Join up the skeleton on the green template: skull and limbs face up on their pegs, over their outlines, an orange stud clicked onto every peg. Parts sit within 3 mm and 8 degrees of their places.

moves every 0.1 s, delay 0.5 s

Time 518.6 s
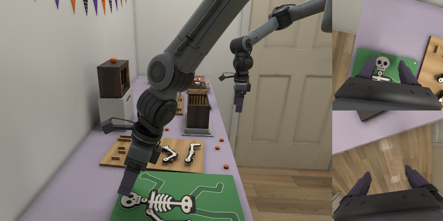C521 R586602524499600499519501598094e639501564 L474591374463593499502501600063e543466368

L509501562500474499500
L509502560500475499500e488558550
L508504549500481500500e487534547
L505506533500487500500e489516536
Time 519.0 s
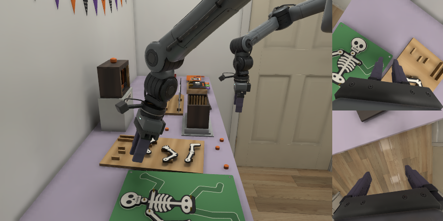C521 R586602524499600499519501598094e639501564 L477590397466593489469500595028e543474368

L503506515500493500500e492504520
L501505504500497500500e496499508
L500503499e498497502
Le498497501
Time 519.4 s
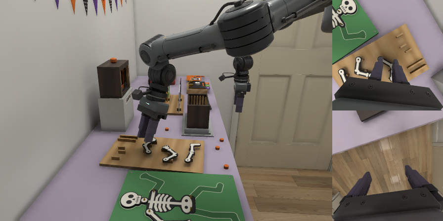C521 R586602524499600499519501598094e639501564 L482590427474594477433499574028e540502382

hold
Le498496500
hold
L500500500
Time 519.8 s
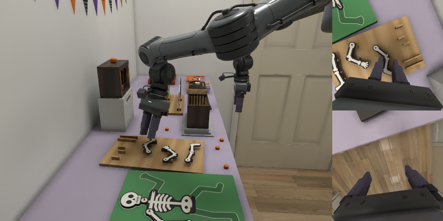C521 R586602524499600499519501598094e639501564 L483592433476593474426500567028e537506392

hold
hold
L500506500
L500511500
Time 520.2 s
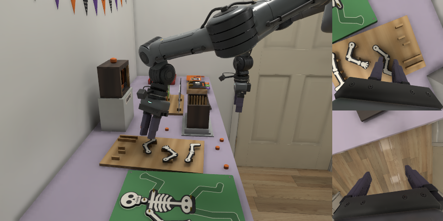C521 R586602524499600499519501598094e639501564 L482592433476594474426499567028e536505392

L501512500
L500510500
L499507500
L500503500
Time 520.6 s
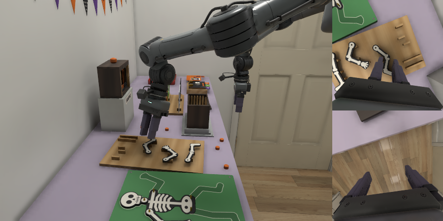C521 R586602524499600499519501598094e639501564 L483592433476594474426499567028e536504392

hold
L500500500500500500473
hold
hold
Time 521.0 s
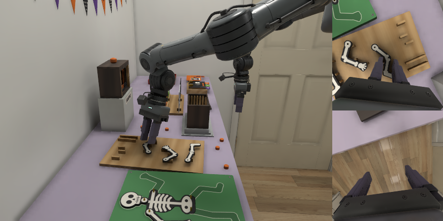C521 R586602524499600499519501598094e639501564 L483597433476594474426500567028e537506393

L500500501
hold
hold
hold
hold
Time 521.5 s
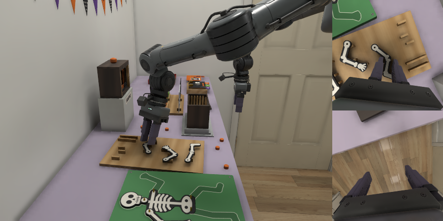C521 R586602524499600499519501598094e639501564 L483598433476594474426500567019e537507393

L500496500
L501491499500501500500
L504484494500504500500
L510480485500507500500
L521485470500514500500
L532493457500522499500
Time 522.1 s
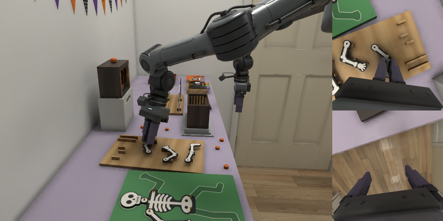C521 R586602524499600499519501598094e639501564 L483598433476594474426500567015e537507393

L539498449500527499500
L542500447500529499500
L543500448500530499500
L544500447501530499500e513431493
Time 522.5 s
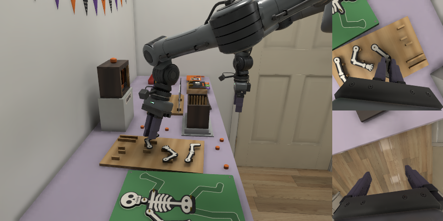C521 R586602524499600499519501598094e639501564 L486590429473593477432499573015e537502387

L542502447501529500500e509451501
L539504449501527501500e504471504
L531510459500521501500
L521514472500515500500
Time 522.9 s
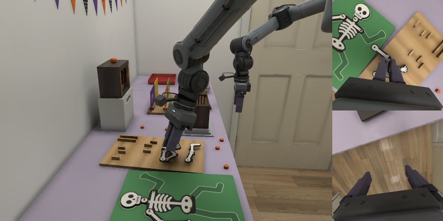C521 R586602524499600499519501598094e639501564 L503590406467593487467501594015e543473367

L511514486500508500500
L503509495
L500505499
hold
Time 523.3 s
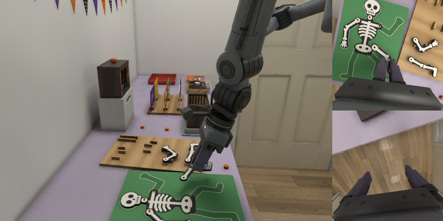C521 R586602524499600499519501598094e639501564 L521591384465594502508500600015e547451367

hold
hold
hold
L500502501
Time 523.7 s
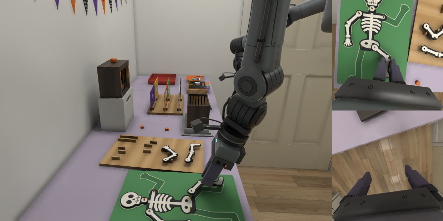C521 R586602524499600499519501598094e639501564 L525596379465594506518500598015e546455366

L499505501501499499500
L499508500
L500509500500500500500
L501508500
L500505500
hold
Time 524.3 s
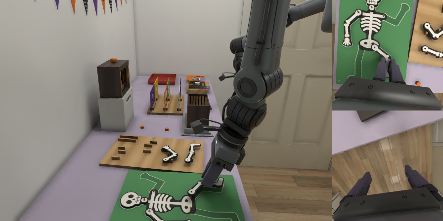C521 R586602524499600499519501598094e639501564 L525597379465594506518500598015e546456366

hold
hold
L500500500500500500510
L500500500500500500509
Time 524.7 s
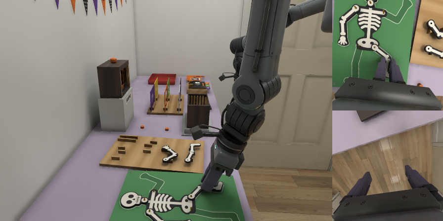C521 R586602524499600499519501598094e639501564 L525601379466594506517500599015e546459366

hold
hold
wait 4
L500495500
L500489501500499500500
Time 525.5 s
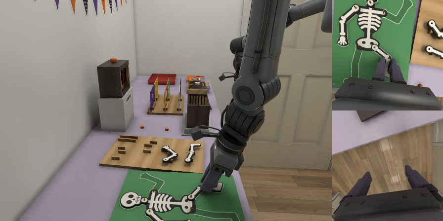C521 R586602524499600499519501598094e639501564 L524601379466594506517500599018e546460366

L495481506500495500500
L488476514500489500503
L478481527500478499500
L470489539500468499500
L466495544500465500500
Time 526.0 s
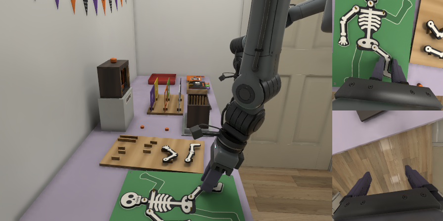C521 R586602524499600499519501598094e639501564 L525600379466594506517500599024e546459366

L466498543499465500500e489546503
L469501539499467500500
L476504531499472500500
L484505522500481499500
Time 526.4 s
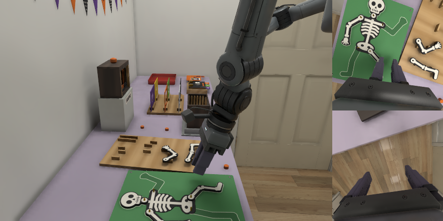C521 R586602524499600499519501598094e639501564 L518591388466594498492499600024e547452367

L493505510500490499500
L498503502
hold
L501501500
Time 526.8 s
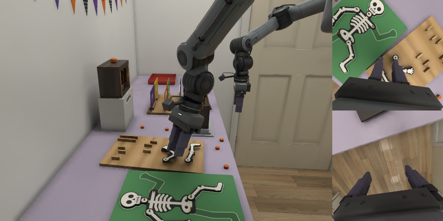C521 R586602524499600499519501598094e639501564 L505590404470594483449499586027e543470367

hold
L500501500
hold
hold
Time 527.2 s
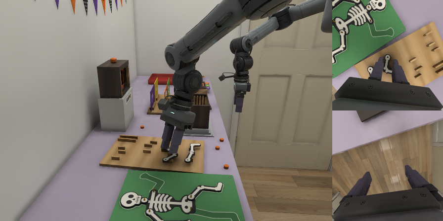C521 R586602524499600499519501598094e639501564 L501592410475594478434500575027e543483370

L500505500
L500510500
L501512500
L500511500
L500507500
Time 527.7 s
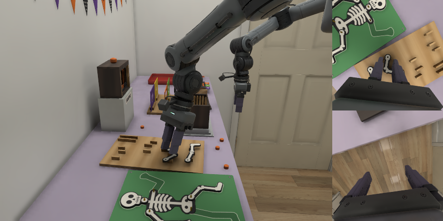C521 R586602524499600499519501598094e639501564 L501592410474594478434500575027e543484370

L500503499
L500501500
hold
hold
